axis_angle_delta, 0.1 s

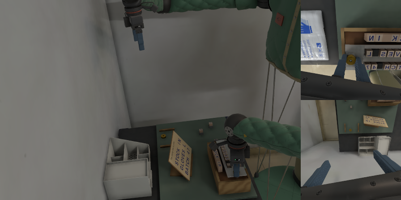R 746 -130 528, 0 0 -100, 0 100 0, 110. L 512 297 108, 0 0 -100, -41 -91 0, 22. Camera 904 1076 961, -12 -85 -51, -97 21 -13

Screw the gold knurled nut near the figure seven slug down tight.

right position: 0.0 0.0 0.0; rotation: 0.93 0.11 0.36 0.1
left position: 0.0 0.0 0.1; rotation: -0.01 0.01 1.00 8.0; gripper: 3.7
